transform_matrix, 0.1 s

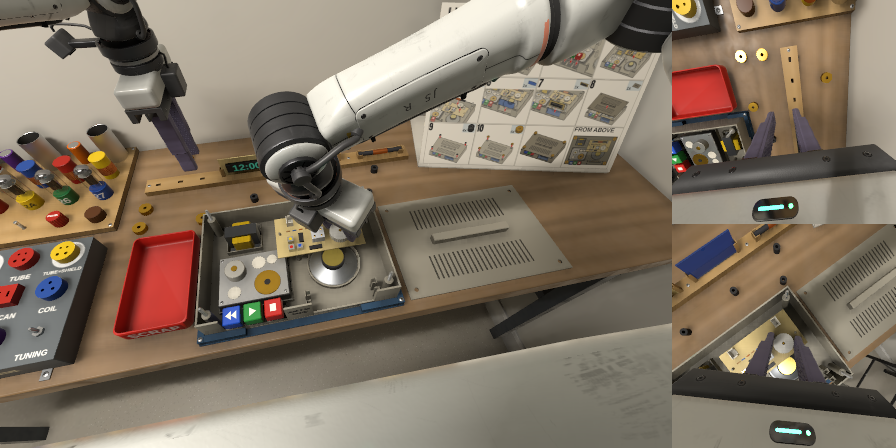R 414 -69 57, 25 -24 -94, -69 -73 0, 37. L 591 185 97, 0 0 -100, 100 2 0, 33. Base. Head -10 55. Camera 141 -12 465, 56 -10 -82, -17 -99 0
right matrix: 0.681 -0.689 0.249 0.414 -0.647 -0.725 -0.237 -0.069 0.343 0.001 -0.939 0.057; gripper: 0.037
left matrix: -0.025 1.000 0.001 0.591 1.000 0.025 0.003 0.185 0.003 0.001 -1.000 0.097; gripper: 0.033
base: 0.000 0.000 0.000
head: -0.173 0.961

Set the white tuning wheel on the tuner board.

right matrix: 0.683 -0.687 0.250 0.414 -0.645 -0.727 -0.235 -0.068 0.343 0.000 -0.939 0.057; gripper: 0.047
left matrix: -0.025 1.000 0.000 0.591 1.000 0.025 0.002 0.185 0.002 0.000 -1.000 0.097
